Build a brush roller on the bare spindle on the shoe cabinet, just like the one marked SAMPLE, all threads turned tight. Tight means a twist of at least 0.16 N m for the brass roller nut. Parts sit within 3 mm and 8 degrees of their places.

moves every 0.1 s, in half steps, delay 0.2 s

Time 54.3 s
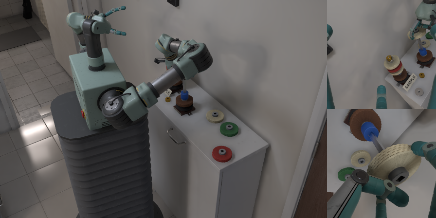C539 R512767640531590530566457562077t500527598i549527646m451527646e524694562 L440721683599507489489499401142t500582647i571459647m429459647e393784699

R498512496
R497512497
R499512499
R497512497
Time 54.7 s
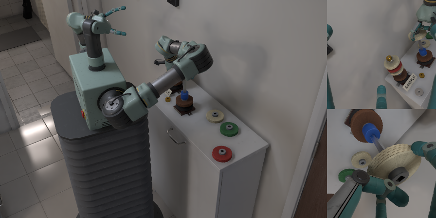C539 R512769640531590530566457562077t500527598i549526646m451527646e525695562 L440721683599507489489499401142t500582647i571459647m429459647e393784699

R498512496
R498512496
R498512496
R498512496
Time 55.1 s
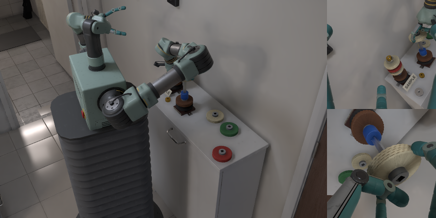C539 R512772640531590530566457562077t500527598i549526646m451527646e525697563 L440721683599507489489499401142t500582647i571459647m429459647e393784699

R498510496
R500510497
R500512497
R499512499
